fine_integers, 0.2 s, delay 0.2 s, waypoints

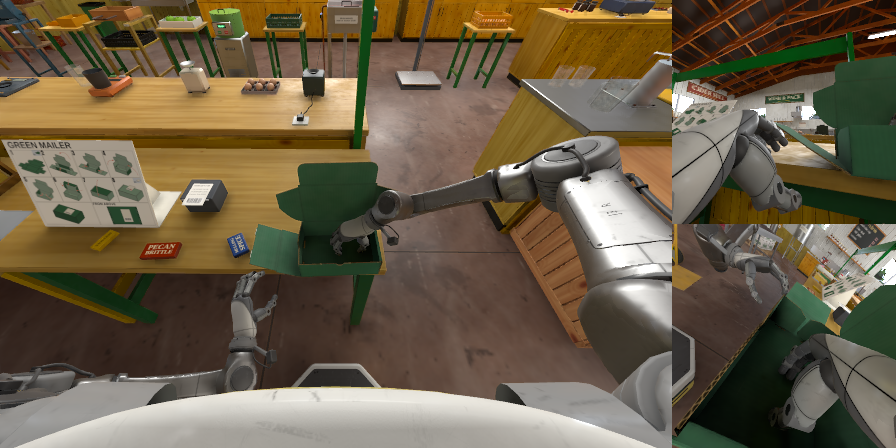R 525 -46 820, 0 0 -100, 3 100 0, 52, tips 13 17 134, 25 85 135, 7 85 135, -12 85 131. L 398 208 816, 83 -31 -47, -56 -50 -67, 69, tips 12 -9 134, 25 -94 136, 7 -94 135, -11 -94 132. Base. Head 0 52. Camera 129 1 1462, 62 0 -78, 0 -100 0
52474,-4567,81958,-509,-31394,62,5156,1305,1690,13405,2487,8467,13528,678,8465,13528,-1164,8534,13094,39810,20779,81619,-20541,14099,-14570,6883,1171,-872,13412,2468,-9377,13551,669,-9374,13520,-1148,-9427,13153,0,0,0,8,8990

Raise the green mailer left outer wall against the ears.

52420,-4657,80776,-508,-31396,59,5189,1319,1677,13406,2493,8496,13523,682,8444,13526,-1167,8518,13091,41879,18545,85008,-21608,14610,-15193,6901,1213,-845,13413,2464,-9384,13548,666,-9381,13515,-1144,-9447,13153,-41,-51,-1,26,8988
